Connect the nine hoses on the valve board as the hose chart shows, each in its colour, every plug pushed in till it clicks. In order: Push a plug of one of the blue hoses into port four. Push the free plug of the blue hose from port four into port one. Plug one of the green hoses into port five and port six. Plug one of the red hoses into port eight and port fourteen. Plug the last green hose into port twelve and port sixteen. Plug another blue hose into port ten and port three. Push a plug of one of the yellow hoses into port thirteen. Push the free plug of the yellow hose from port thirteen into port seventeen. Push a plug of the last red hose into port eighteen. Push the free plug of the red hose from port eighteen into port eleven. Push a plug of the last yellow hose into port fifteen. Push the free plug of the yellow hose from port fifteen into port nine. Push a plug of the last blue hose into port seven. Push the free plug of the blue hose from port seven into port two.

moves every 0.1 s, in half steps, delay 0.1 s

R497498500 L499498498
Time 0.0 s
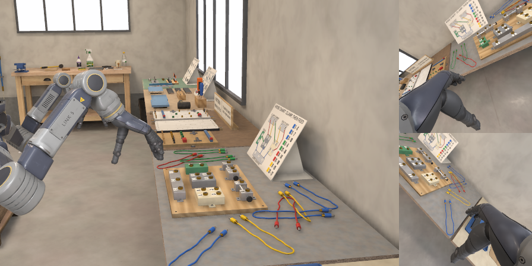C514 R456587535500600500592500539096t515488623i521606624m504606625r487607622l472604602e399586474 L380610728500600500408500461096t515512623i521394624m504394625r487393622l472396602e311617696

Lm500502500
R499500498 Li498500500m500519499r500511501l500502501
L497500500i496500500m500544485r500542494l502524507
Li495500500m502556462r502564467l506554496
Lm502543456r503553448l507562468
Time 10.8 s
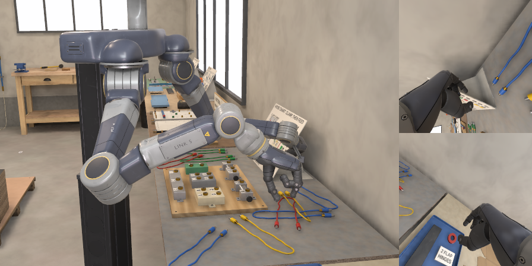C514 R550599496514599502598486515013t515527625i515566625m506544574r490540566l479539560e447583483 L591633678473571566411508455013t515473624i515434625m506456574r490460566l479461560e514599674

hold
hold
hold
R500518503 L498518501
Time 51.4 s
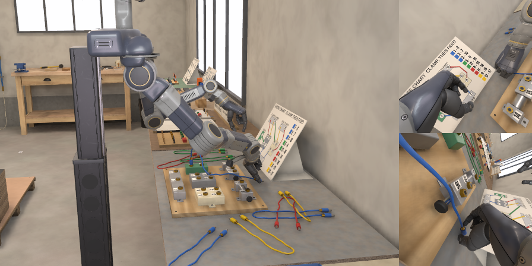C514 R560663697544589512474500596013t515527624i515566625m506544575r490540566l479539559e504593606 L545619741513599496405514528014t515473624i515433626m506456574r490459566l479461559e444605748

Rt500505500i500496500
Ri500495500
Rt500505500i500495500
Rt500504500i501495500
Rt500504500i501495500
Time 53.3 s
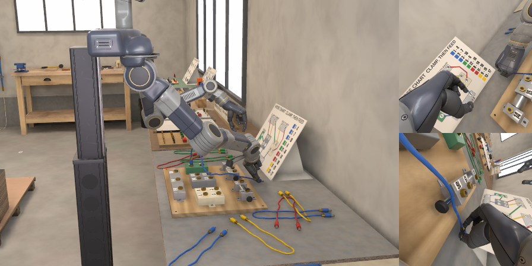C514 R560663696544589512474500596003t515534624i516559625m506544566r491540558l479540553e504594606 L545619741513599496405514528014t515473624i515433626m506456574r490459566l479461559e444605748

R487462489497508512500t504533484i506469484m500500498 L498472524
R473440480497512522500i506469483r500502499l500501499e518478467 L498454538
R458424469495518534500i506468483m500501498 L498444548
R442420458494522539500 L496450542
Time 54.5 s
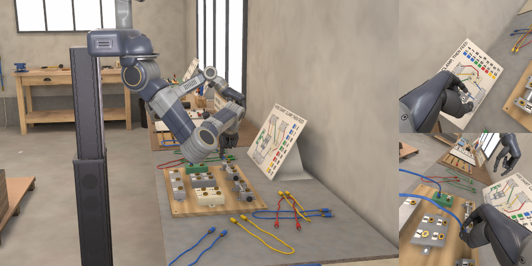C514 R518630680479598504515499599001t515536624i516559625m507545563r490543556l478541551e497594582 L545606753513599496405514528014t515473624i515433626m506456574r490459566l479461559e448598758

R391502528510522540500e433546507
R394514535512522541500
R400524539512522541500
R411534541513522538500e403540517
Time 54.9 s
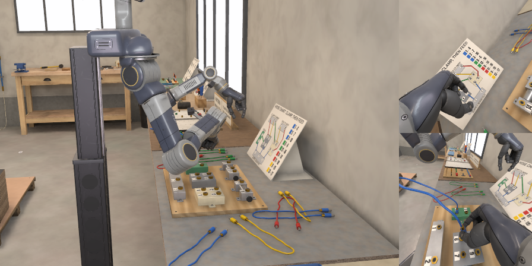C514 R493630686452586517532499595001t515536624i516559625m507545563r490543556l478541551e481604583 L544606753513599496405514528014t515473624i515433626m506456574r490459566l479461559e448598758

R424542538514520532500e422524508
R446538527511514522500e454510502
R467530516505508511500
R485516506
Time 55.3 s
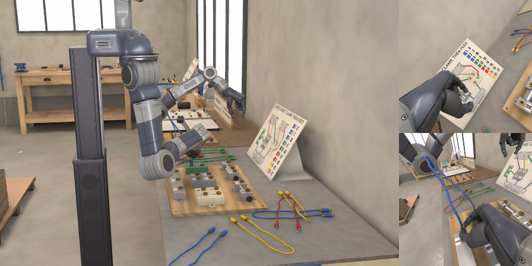C514 R476637696437570532545500589001t515536623i516559625m507545563r490543556l478541551e464610585 L544606754513599496405514528014t515473624i515433626m506456574r490459566l479461559e448598758

R494504499
hold
hold
Rt505531485
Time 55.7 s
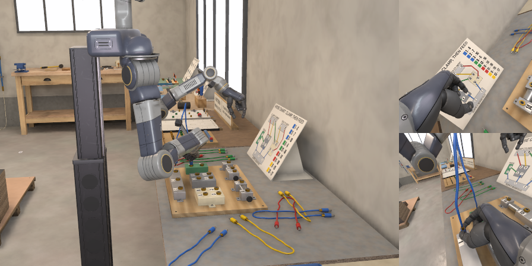C514 R474639697436569534547500588001t515536623i516559625m507545563r490543556l478541551e464610585 L545606754513599496405514528014t515473624i515433626m506456574r490459566l479461559e448598758

hold
R498500497
hold
hold
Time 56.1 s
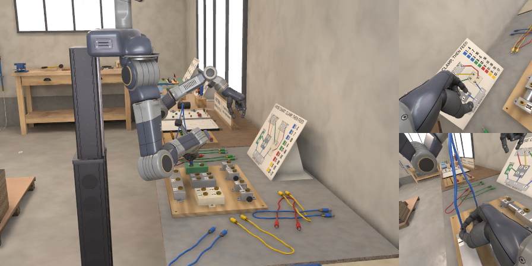C514 R474639697436569534546500589001t515536624i516559625m507545563r490543556l478541551e464610585 L544606754513599496405514528014t515473624i515433626m506456574r490459566l479461559e448598758

hold
hold
hold
R498506497
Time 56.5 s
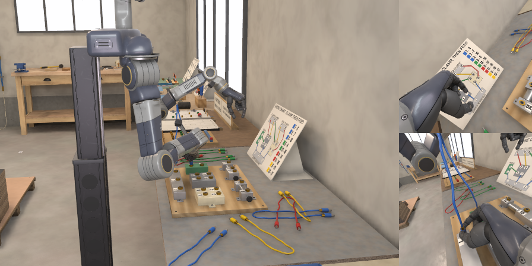C514 R474639696436569534546500589001t515536624i516559625m507545563r490543556l478541551e464610585 L544606754513599496405514528014t515473624i515433626m506456574r490459566l479461559e448598758

R495512496498500497500
R495516496498500494500
R496514498499500496500
R498514497
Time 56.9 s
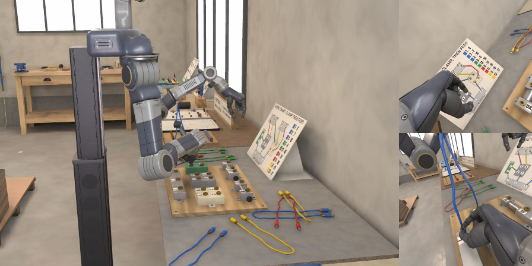C514 R474642696437571533546500589001t515536624i516559625m507545563r490543556l478541551e464610584 L545606754513599496405514528014t515473624i515433626m506456574r490459566l479461559e448598758

R499512498
R499510498
R499510498
R498510497
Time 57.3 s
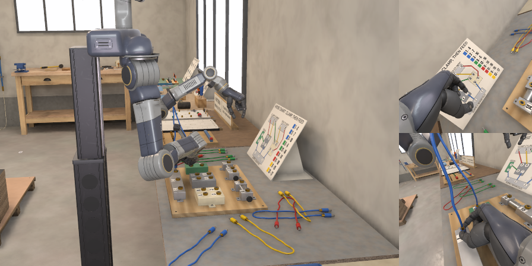C514 R474645696438571533546500589001t515536624i516559625m507545563r490543556l478541551e464610584 L545606754513599496405514528014t515473624i515433626m506456574r490459566l479461559e448598758

R496510495
hold
hold
hold
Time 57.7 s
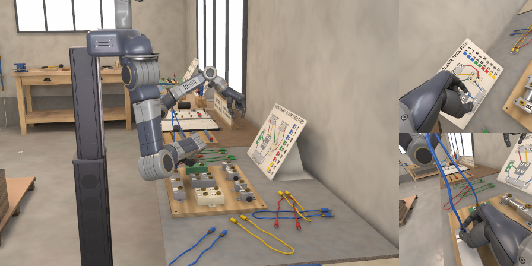C514 R474645696438571533547499588001t516536624i516559625m507545563r490543556l478541551e464610584 L544606754513599496405514528014t515473624i515433626m506456574r490459566l479461559e448598758

R498512497
R499516496
R498518494
R498518494
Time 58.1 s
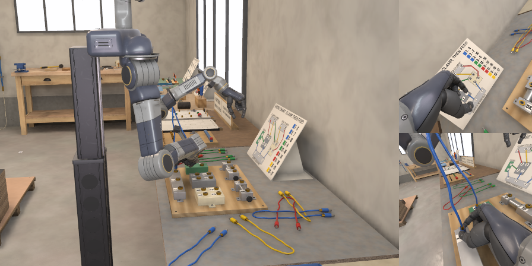C514 R474646696438571533547499588001t516536624i516559625m507545563r490543556l478541551e464610584 L544606753513599496405514528014t515473624i515433626m506456574r490459566l479461559e448598758

hold
hold
hold
hold
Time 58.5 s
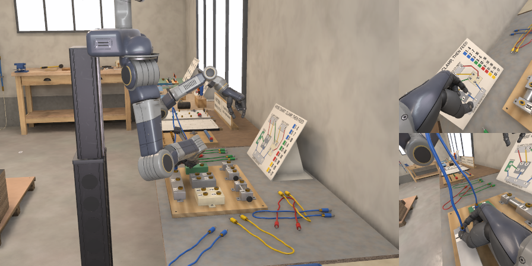C514 R474647696438570534547499588001t517536624i516559625m507545563r490543556l478541551e464610584 L544606753513599496405514528014t515473624i515433626m506456574r490459566l479461559e448598758

hold
hold
R495506496493500490500t501518493i503481492
R493498498488498484500t500502500i500498500
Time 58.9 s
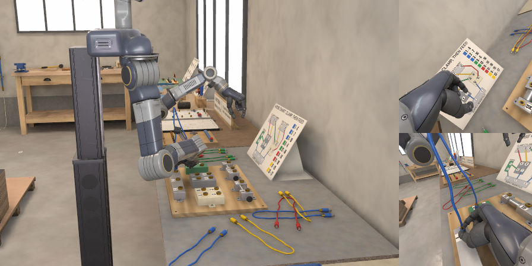C514 R474647696438571534547499588001t517536624i517559625m507545563r490543556l478541551e464610584 L544606753513599496405514528014t515473624i515433626m506456574r490459566l479461559e448598758

R490496500486498478500t500499500i500501500
R490494503485500473500t500497500i499502500
R490488503484500467500
R490480503481500464500
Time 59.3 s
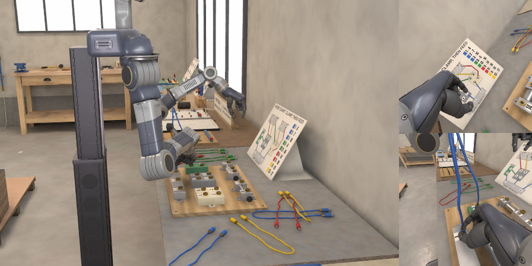C514 R474646696452584525546500589006t517533624i516562626m507545563r490543556l478541551e465610585 L545606753513599496405514528014t515473624i515433626m506456574r490459566l479461559e448598758

R490476503479500461500
R491480502479500458500
R491488502479500458500t500499500m500500502r500499502l500499502
R491494502480500463500t498502501i500496500m500498512r500497510l501498508
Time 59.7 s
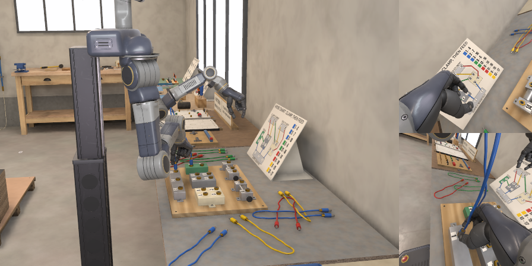C514 R473643697476596513546500589006t517533624i516562626m507545563r490543556l478541551e461613592 L544606754513599496405514528014t515473624i515433626m506456574r490459566l479461559e448598758

R496498501488500477500i500495500l501498508
R499500498496500491500t498503501i500495500
Rt499505500i500494500l500500502
Rt500506500i500494500
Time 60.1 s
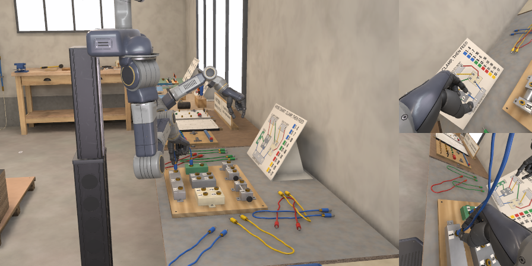C514 R473642697494600503547500588002t515534625i516558626m507543574r490540565l479539559e457614597 L544606754513599496405514528014t515473624i515433626m506456574r490459566l479461559e448598758

Rt500506499i500499499
Ri501494498m500500499
Rt501512496i502487496m500500497r500501498l500500498
Rt502516495i503482495r500500497l501500497
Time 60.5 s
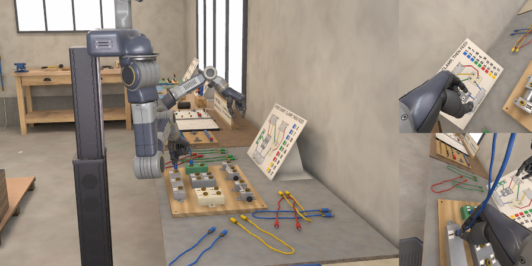C514 R473642697494600503547500589000t515537625i516557626m507543574r490540566l479539559e457614597 L544606754513599496405514528014t515473624i515433626m506456574r490459566l479461559e448598758

Rm500500497
Rm500500497r500500497l501501497
R499508496i502484494m500500497r500500497
R498516494m500500497l500500498
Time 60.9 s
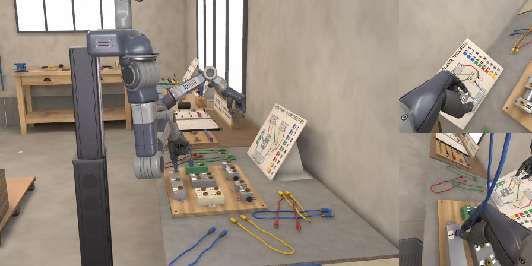C514 R473642697494600504547500588000t515537625i517554626m507543570r490540562l479540556e457614597 L544606754513599496405514528014t515473624i515433626m506456574r490459566l479461559e448598758

R500522493m500500497r500500497l500500498
R500528493
R501532492m500500497r500501497l500501498e507498490
R500536490
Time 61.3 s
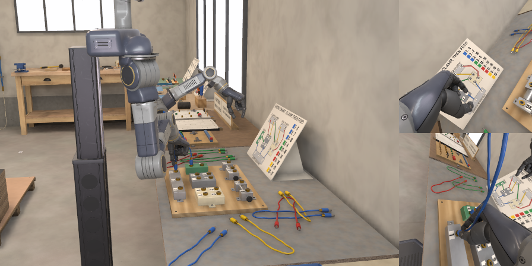C514 R473643697494600505546498589000t515537625i516553626m507544567r490540559l479540553e459614596 L544606754513599496405514528014t515473624i515433626m506456574r490459566l479461559e448598758

R502540489
R503542488m500501498r499501498l500501498
hold
hold
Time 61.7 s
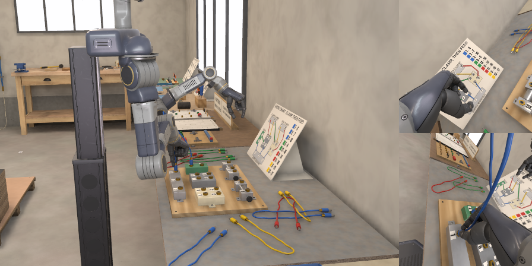C514 R472645697494600506546497589000t515538625i516553626m507544564r490541557l478541552e460613595 L544606754513599496405514528014t515473624i515433626m506456574r490459566l479461559e448598758

Rm500501499r500502499
R503530488t501512496i502488496r500501500
R501514492t500504499i500496499
R498498497t500499500i500501500m500499501r500499500
R498492497t500497500i500501500r500499500
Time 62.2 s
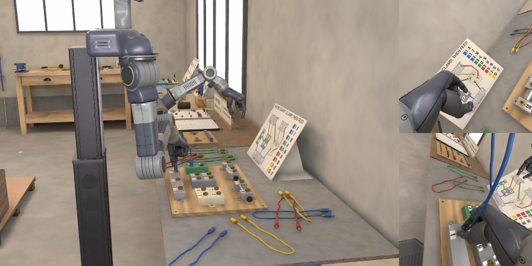C514 R472644697494600505546499589000t515538625i516555626m507545563r490542556l478542551e459614596 L544606754513599496405514528014t515473624i515433626m506456574r490459566l479461559e448598758

R501490494t500496500i500503500
R507480490t500496500i499504500
R515468484t500490500i498516499m500499504r500498503l501498502
R521454475t500492499i498519497m500500506r500499506l500498505
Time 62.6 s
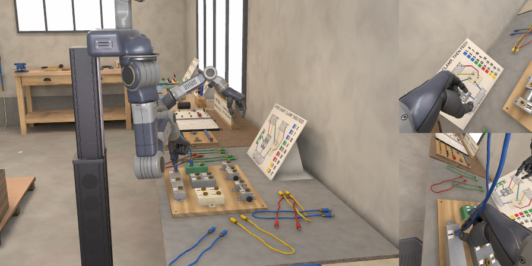C514 R474641696494600503547500588002t515533625i516556627m507544564r490541556l478541551e457614597 L545606754513599496405514528014t515473624i515433626m506456574r490459566l479461559e448598758

R525444469t500495499i499513496 L498500494500502500500
R522452469i500503499m500500503r500500503 L495504484496504501500
R520464470500502500500i500496501m500500502r500500502l500501503 L491512467491506504500
R534462458500506497500m500499504r500500502e505496484 L486520441486512508500
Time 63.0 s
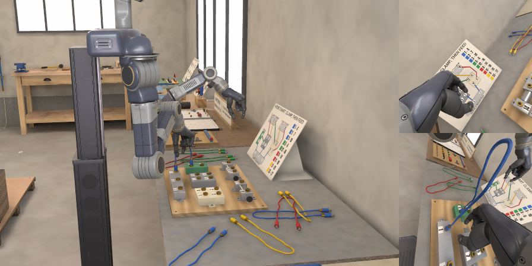C514 R479631690494600503547500588016t515527624i515571625m507544570r490540562l478540556e457614597 L544606751513599494406514530014t515473624i515433626m506456574r490459566l479461559e448598758

R549452442502508496500r500500502l501500502e505496479 L481526417481516511500
R565450433502510499500i500498500m499500502r500500502e499498486 L479530404479518513500
R570454434502510499500m499501502r500500502l500500501e486502505 L479530404479516513500
R559464449500508497500r500500502l500500501 L482526424483512510500
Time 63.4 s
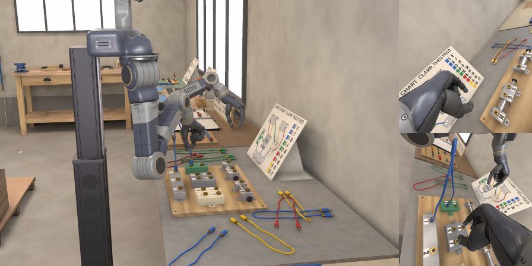C514 R489622680496600505552498586014t515527624i515568625m507543573r490540564l479540558e458613593 L540612735504598481408511538014t515473624i515433626m506456574r490459566l479461559e448601753

R543474464500504497500 L484520445488510507500
R535482470500504500500e481504531 L487514455490508507500
R534482468500504500500l501499501e516498501 L488514454490508507500
R550476456500506497500e560490463 L485522436489510508500
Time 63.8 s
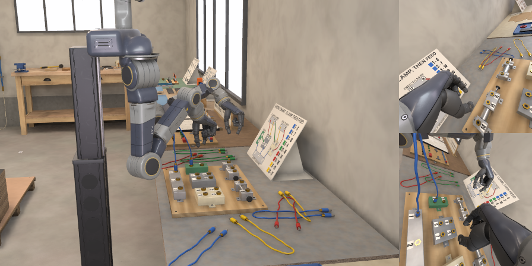C514 R501615670497600506556497583014t515527624i515567625m506544574r490540566l478540559e453614599 L537616721495595471411509544014t515473624i515433626m506456574r490459566l479461559e448604749

R573468441500508497500e583482444 L483530413484514512500
R584464431500508497500e579474445 L481532403482514516500
R585464430502508496500e563472451 L480532405483514515500
R582466430503510498500 L483526426487510509500
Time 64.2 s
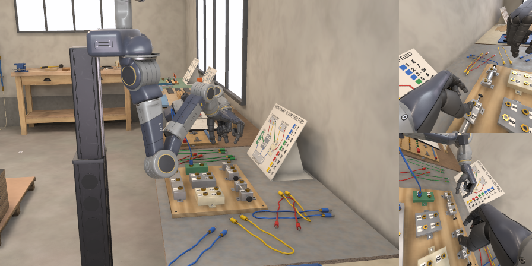C514 R518608657499600506560496580014t515527624i515567625m506544574r490540566l479539560e467611589 L532623701481590460415506553014t515473624i515433626m506456574r490459566l479461559e449607744

R581470431502510499500 L487514452492506506500
R580476429500510497500 L489506475
R580482426501510494500
R578492423501512494500 L499500498
